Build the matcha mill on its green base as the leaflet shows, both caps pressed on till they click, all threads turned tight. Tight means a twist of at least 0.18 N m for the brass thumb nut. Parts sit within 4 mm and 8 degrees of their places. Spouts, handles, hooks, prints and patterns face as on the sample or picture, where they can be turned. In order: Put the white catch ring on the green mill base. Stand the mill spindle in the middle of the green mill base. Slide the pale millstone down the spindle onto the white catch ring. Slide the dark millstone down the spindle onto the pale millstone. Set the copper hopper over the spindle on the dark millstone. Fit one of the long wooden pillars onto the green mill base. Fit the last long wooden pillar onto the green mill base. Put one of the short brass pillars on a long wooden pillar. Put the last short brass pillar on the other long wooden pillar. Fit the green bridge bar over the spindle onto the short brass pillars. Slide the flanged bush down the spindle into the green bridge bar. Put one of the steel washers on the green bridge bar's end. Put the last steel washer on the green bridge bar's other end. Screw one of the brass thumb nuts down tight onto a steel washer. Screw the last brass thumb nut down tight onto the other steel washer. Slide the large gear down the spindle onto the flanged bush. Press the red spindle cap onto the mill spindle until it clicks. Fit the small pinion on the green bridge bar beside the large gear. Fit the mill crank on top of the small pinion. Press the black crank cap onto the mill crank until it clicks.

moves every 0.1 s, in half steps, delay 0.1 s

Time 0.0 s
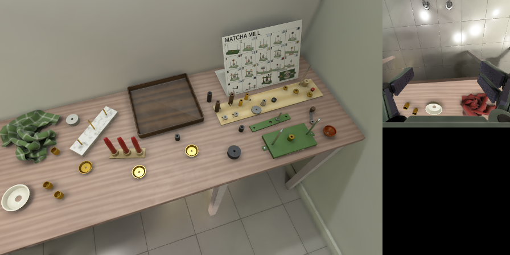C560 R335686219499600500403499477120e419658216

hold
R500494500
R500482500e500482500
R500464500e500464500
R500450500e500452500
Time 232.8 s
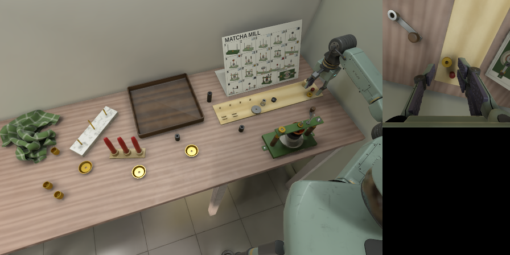C560 R645718434500600499445500584047e667671348

hold
R500500500
hold
R500508500
R500524500
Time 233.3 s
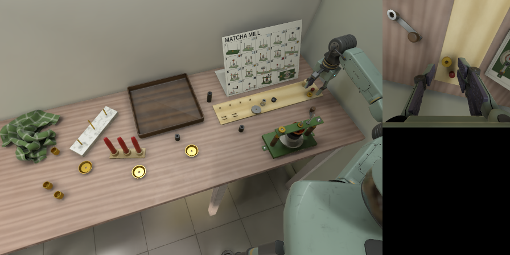C560 R645718434500600500445500584047e667671348

R500536500
R500538500
R500534500
R500528500
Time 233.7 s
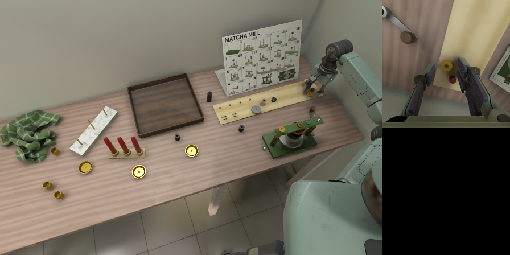C560 R645725434500600500445500584047e668674347

R500518500
R500508500
hold
R500500500500500500468
hold
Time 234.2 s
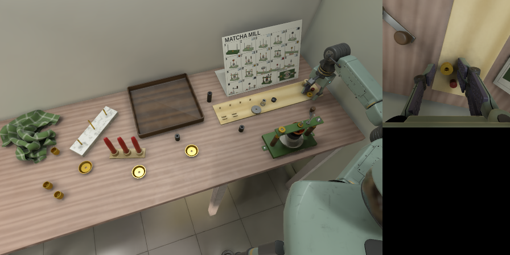C560 R645728434500600500445500584047e668676347

hold
hold
hold
hold
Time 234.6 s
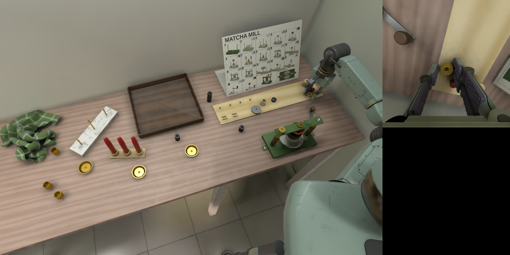C560 R645728434500600500445500584027e668676347

hold
hold
hold
hold
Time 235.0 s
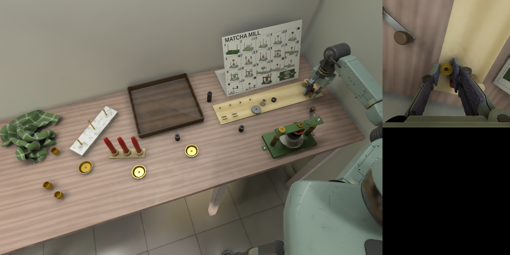C560 R645728434500600500445500584025e668676347

R500476500
R499452494
R492434470
R486430439
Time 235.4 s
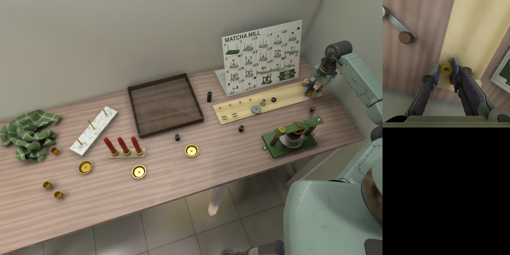C560 R644723434500600500445500584024e668674347

R480430417
R478434404
R477440403
R477442403
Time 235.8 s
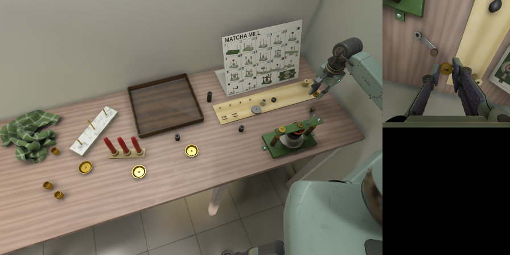C560 R641709418501600501445499584024e674666336

R477440403
R476440401
R476440401
R478442404
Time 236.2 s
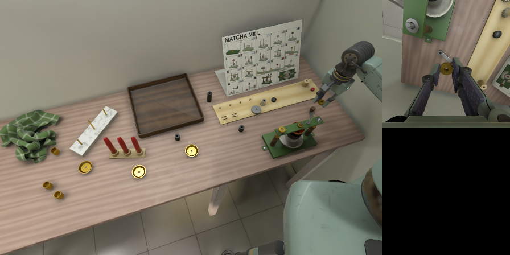C560 R635697399501600501445500584024e679660323

R481452423
R487466445
R493484472
hold
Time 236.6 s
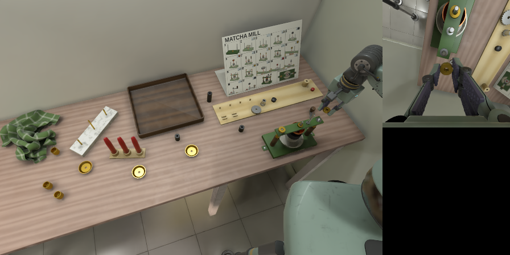C560 R631687383501600501445500584024e681656313

hold
hold
R490510494501500502500
R480522489
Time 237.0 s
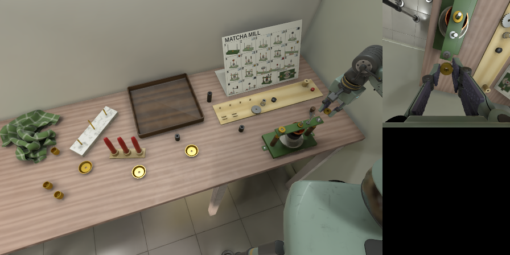C560 R631687381500600500445500584024e681655313

R479528487
R488526491
R495522496
R499518498
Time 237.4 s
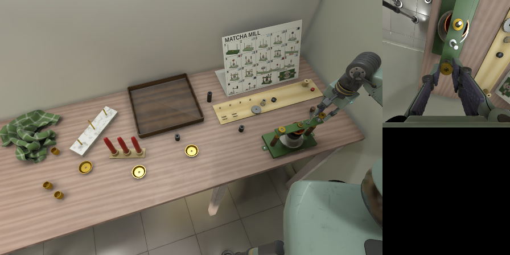C560 R627691379500600500445500584024e682657312

hold
R500504500
hold
hold
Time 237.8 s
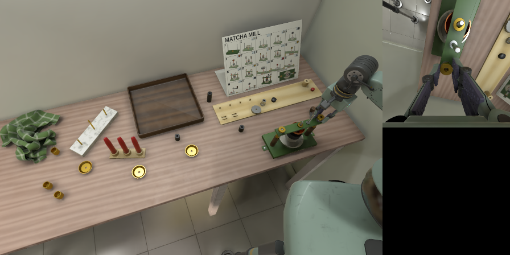C560 R627694379500600500445500584024e683659312

hold
R500502500
R500506500
R500508500
R498508501
R500500500
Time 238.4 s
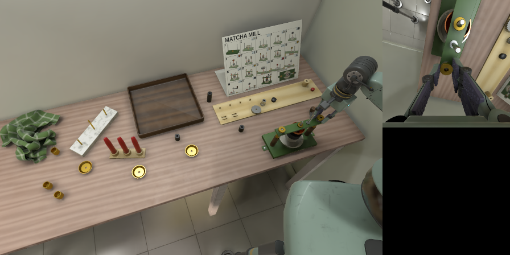C560 R628695379500600500445500584024e683659312

hold
hold
hold
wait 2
R498500501500542500500
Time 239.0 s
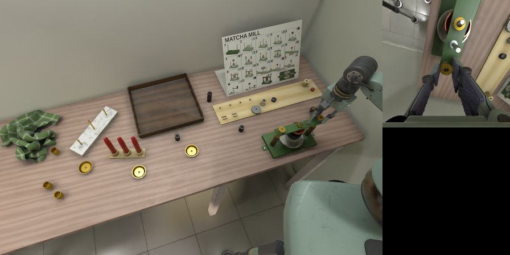C560 R628695379500600500445500584024e683659312

R498500501500586500500
R498500501501608502500
R500500500500610500500
R500500500500610500500e491472484
